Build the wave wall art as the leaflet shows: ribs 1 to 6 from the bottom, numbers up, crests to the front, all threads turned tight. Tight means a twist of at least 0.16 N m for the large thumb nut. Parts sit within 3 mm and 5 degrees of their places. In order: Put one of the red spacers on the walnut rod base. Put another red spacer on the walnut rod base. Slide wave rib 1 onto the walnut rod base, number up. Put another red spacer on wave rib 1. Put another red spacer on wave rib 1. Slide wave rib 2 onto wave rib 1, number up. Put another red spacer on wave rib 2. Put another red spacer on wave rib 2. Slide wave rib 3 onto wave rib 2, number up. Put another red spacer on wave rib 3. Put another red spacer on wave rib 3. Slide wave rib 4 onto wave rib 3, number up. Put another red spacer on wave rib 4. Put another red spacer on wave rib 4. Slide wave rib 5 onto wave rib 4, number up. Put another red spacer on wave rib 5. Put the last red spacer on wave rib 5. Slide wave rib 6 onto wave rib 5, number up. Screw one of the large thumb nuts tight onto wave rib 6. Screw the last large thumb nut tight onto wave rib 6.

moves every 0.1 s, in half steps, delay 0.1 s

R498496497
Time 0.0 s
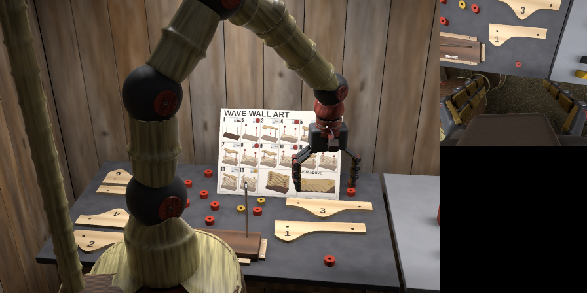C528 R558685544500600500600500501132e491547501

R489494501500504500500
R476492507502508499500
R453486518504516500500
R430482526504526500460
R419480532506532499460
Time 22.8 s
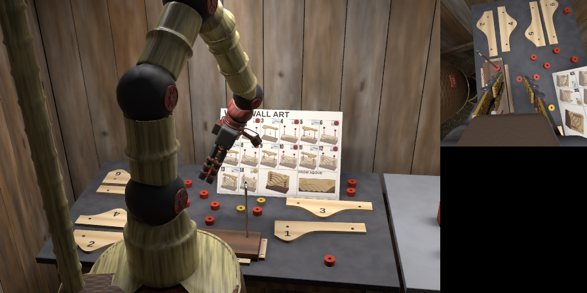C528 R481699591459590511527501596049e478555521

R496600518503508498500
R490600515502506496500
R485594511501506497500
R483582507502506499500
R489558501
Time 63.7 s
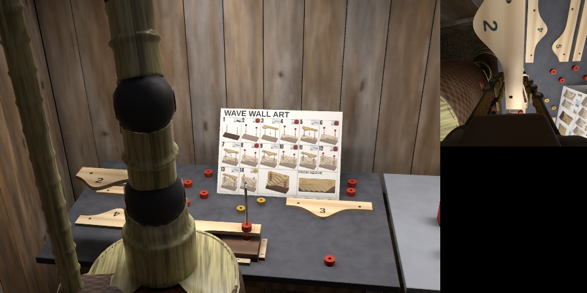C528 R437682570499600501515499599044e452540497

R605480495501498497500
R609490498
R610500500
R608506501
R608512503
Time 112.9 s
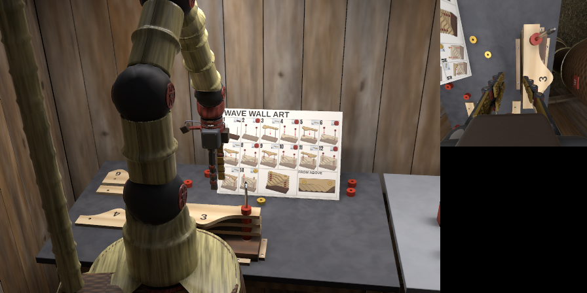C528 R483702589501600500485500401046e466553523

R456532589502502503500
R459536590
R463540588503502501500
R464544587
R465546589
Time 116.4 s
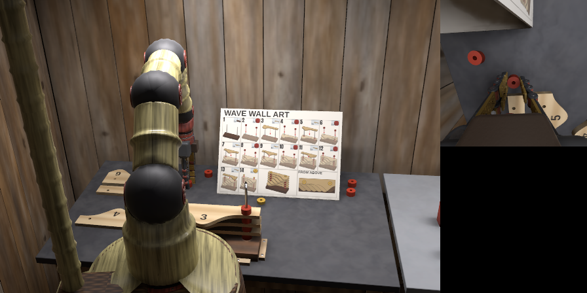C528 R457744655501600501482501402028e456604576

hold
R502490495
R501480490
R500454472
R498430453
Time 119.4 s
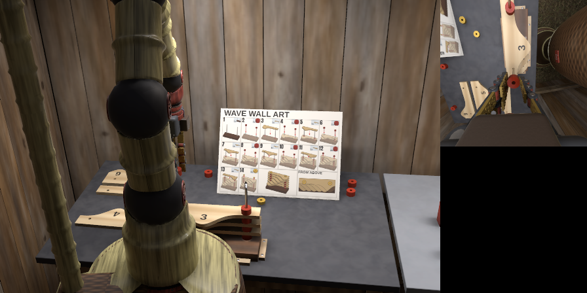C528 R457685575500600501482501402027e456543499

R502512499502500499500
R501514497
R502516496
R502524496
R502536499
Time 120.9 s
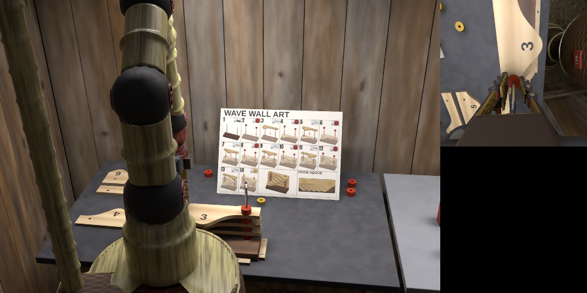C528 R457714576500600501482501402027e456555521

hold
hold
hold
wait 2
R499492498
R493482499
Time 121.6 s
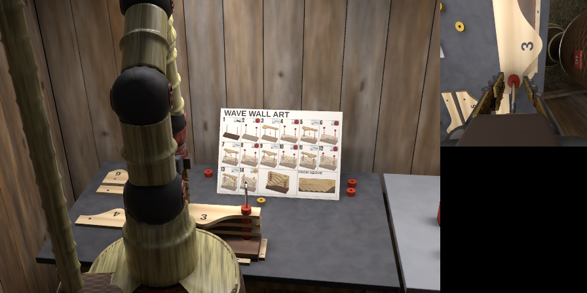C528 R457714576500600502482502402046e456555521

R473462506
R450448513
R424452520
R411468530498500501540
R406494537498500501540
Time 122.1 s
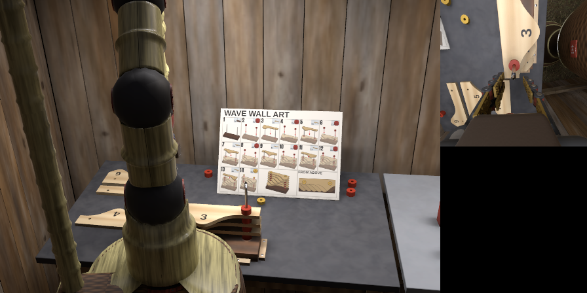C528 R446705579501600502482502402046e452551516

R406516542499502503540
R412536543499502503540
R419546544499500503540
R427558541499500503540
R431564541501500502540
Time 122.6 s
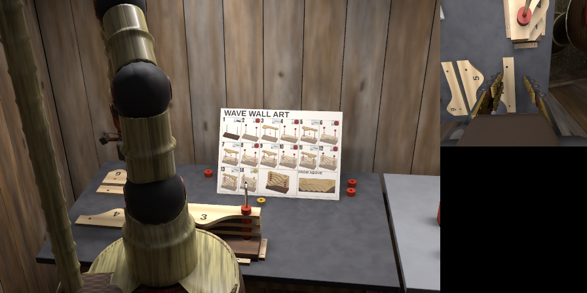C528 R422711590501600500481501402057e440558529

R434568542502500503540
R436570541502500503540
R444568539501500502535
R453562534
R467544523
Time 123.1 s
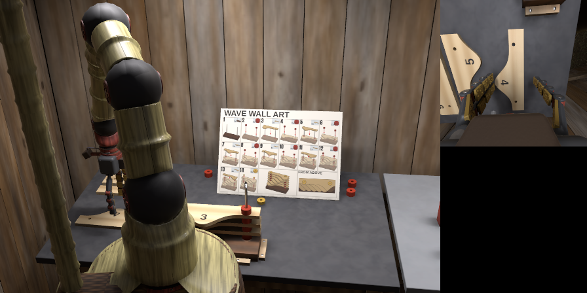C528 R403731604501600499481500402105e425578548

R482526513
R493508504
R500502500
hold
R502498499
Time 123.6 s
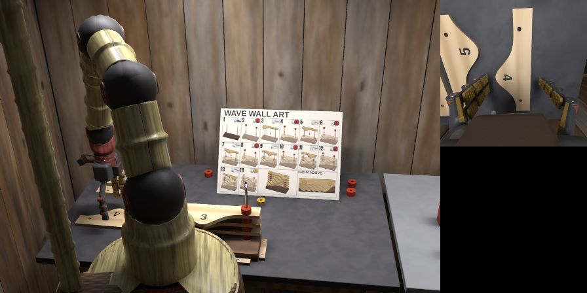C528 R399736606500600500481500402118e423581551

R502500499
R502514499
R500528500
R502536499501500502500
R502534499501500502468
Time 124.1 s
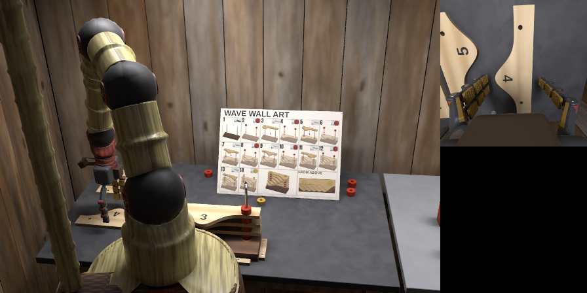C528 R399740607500600500481500402118e423584552

R502522499
R501512497
hold
hold
R502496499
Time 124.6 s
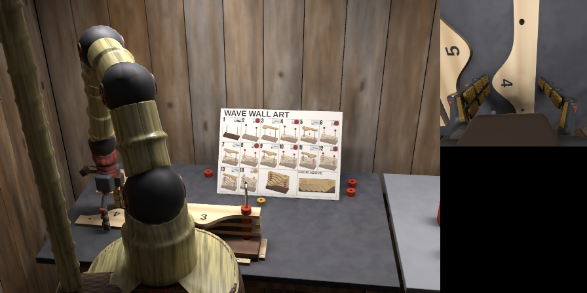C528 R399746607500600500481500402114e422588555

hold
hold
hold
R503488498500496500500
R506474494500490500500
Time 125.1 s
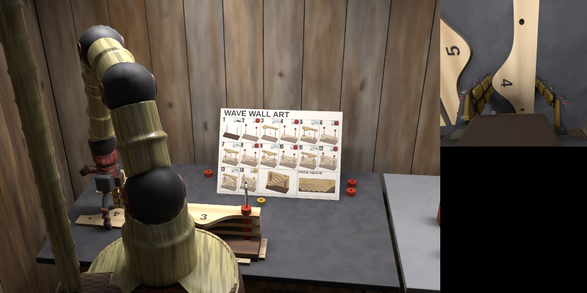C528 R399746607500600501481500402099e422588554

R511452491500480500500
R517438486500470500500
R521432484500466500500
R521434484500464500500
R522438485499462498500
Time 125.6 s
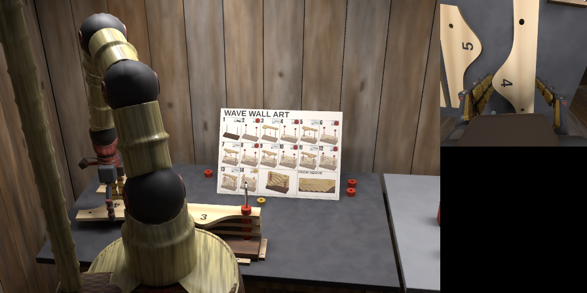C528 R402734604499600501502501400099e426578548

R522442485497462499500
R522446485497464499500
R522448485500464500500
R523450484500464500500
R525452483497464499500
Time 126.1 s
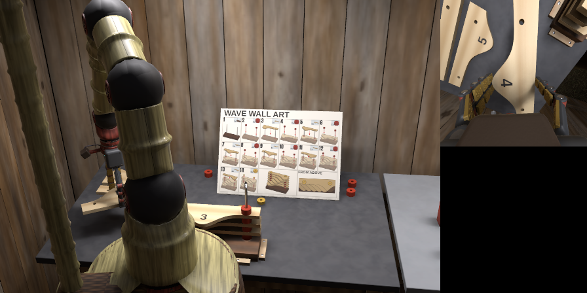C528 R407718600499600501540502408099e433566538

R526454485497464499500
R526456485499462498500
R524456486500462500500
R525458483500464500500
R525458483500464500500
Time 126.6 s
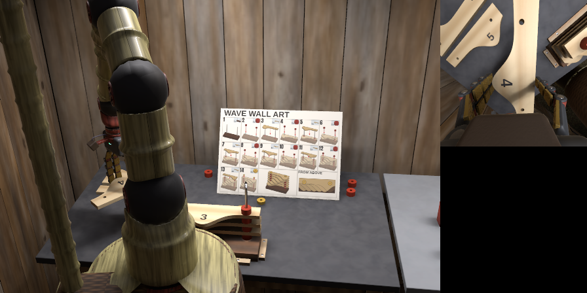C528 R414707596499600500570501428099e438558530

R528460484499464498500
R528462484499464498500
R530464483497464499500
R531464485500464500500
R531466482500462500500
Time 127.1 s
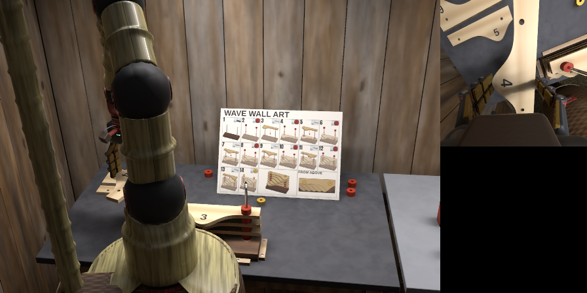C528 R420698593499600500589501453099e442553523

R531468482500462500500
R534468483499464498500
R534470483499464498500
R536472482499464498500
R538474481499464498500
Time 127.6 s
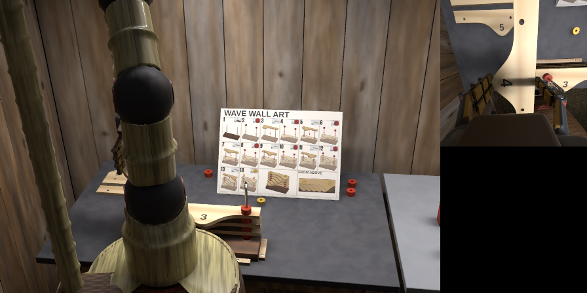C528 R428691588499600500599501488099e447549515

R538474483500464500500
R540476482500464500500
R540478482500464500500
R540482482499462498500
R542484481499462498500
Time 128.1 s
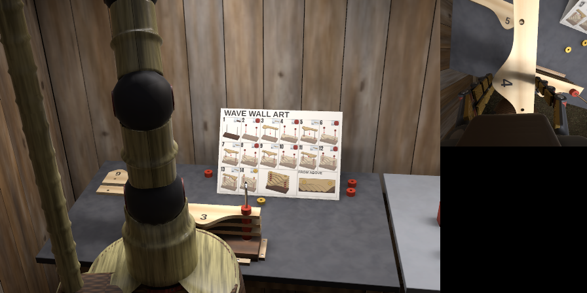C528 R439685584499600499597501522099e451545507

R545486482500464500500
R545486482500464500500
R546490481501464497500
R546492481501464497500
R548494480500464500500
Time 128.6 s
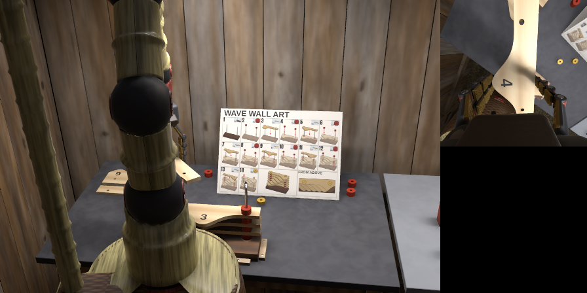C528 R451682579500600499582500558099e455543500

R550496479500464500500
R551498480499462498500
R553500479501462497500
R555502480502464499500
R557504479500464500500
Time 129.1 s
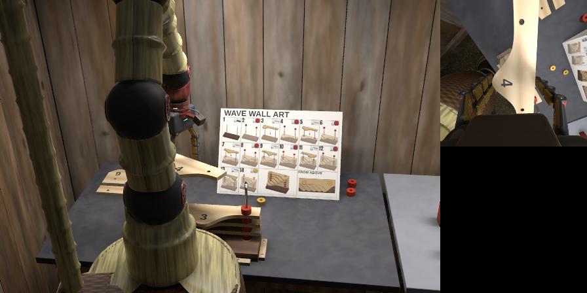C528 R463682574500600499559501581099e457543497

R559506478499464498500
R561508477501464497500
R562508479502466499500
R557508479502470499500
R544506484501478497500
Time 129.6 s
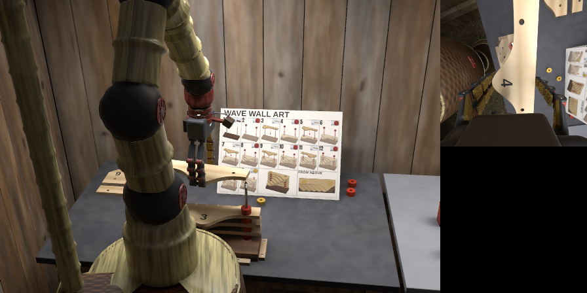C528 R479685568500600500528500596099e460543496

R528502489501486497500
R513498495499494498500
hold
hold
R501498497
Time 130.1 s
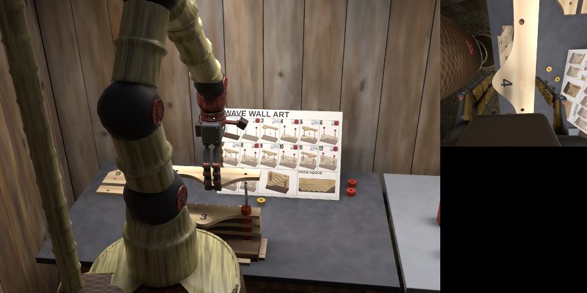C528 R486686566501600499516500599099e462543496

hold
R501502497
R501508497
R502512499
R502512499
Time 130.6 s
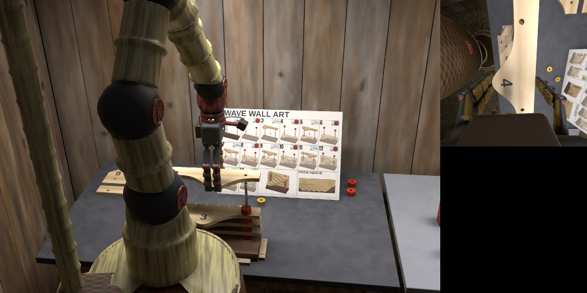C528 R486688566501600499517500599099e462544498

R499510498
R499510498
R501516497
R501528497
R501544497
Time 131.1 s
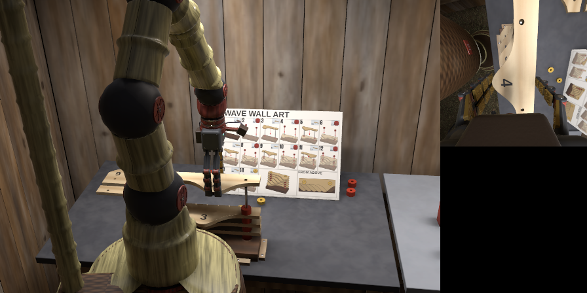C528 R486692566501600499517500599099e463545500

R502558499
R502560499
R499554498
R499542498
R501530497502500499517
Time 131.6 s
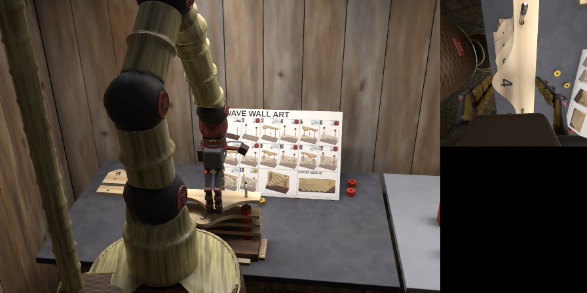C528 R486707566501600499517501599099e467551512

R501512497
hold
hold
R499498498
hold
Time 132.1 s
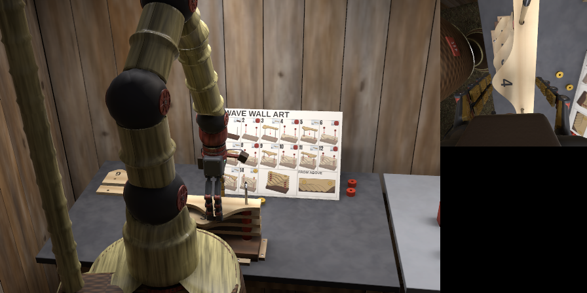C528 R486711566501600500517500599112e468553515

hold
hold
R500492500
R498484508501504502500
R487466533501510502500
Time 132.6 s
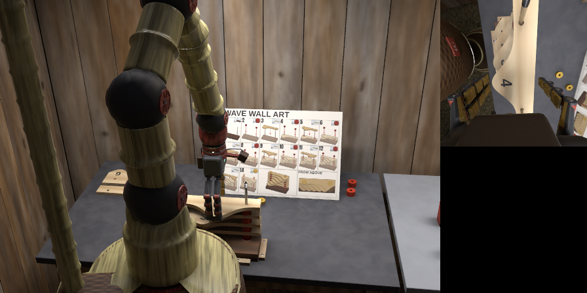C528 R486711566501600500517500599116e468553515

R476450559501514502460
R466448577499520503460
R462454586500524504460
R457462591503524505500
R454468593503526505500
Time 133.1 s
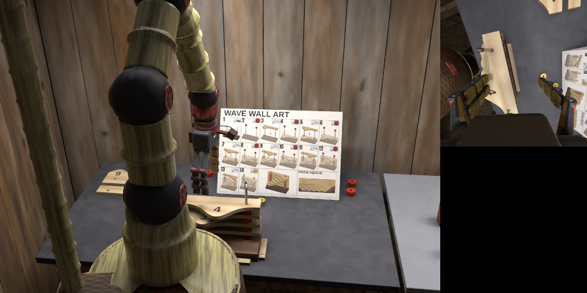C528 R478699585499600500534500594113e465551517

R451476592503528505460
R447486592503530505460
R446494591505532504460
R443500590505532504463
R442506588506532506500
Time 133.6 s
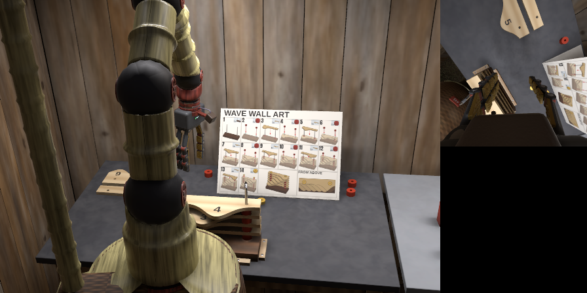C528 R464695611496600502559500581072e461555530

R439512587506534506500
R439516587507534505500
R440518585506534503500
R439522583506534503500
R436522582507534505500
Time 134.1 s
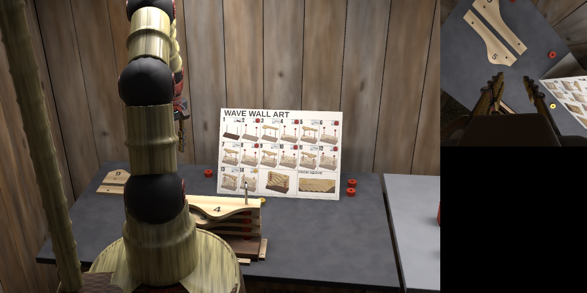C528 R448700635495600507581500559048e455564546

R437526579507536505500
R438526581506536503500
R438526581506534503500
R438528581508532502500
R438528581508530502500
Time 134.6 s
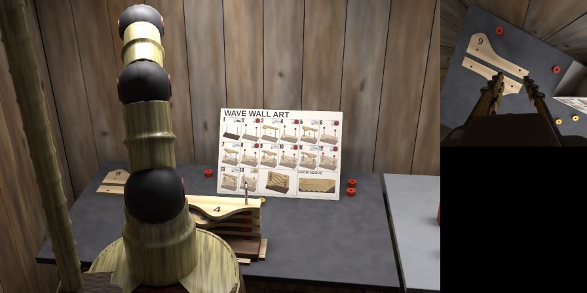C528 R430707658496599513595500530048e446578561

R437530579508530502500
R439532578507530501500
R441538577507528501500
R443546574507526501500
R451554567505524502500
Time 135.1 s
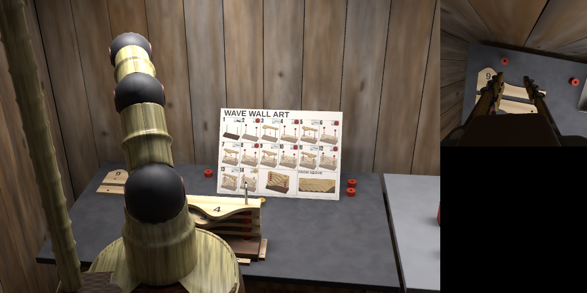C528 R412718682501598518600499500048e433604577

R464560550505520502500
R479562532505514502500
R492548514505510502500
R499530503505506502500
R502510499
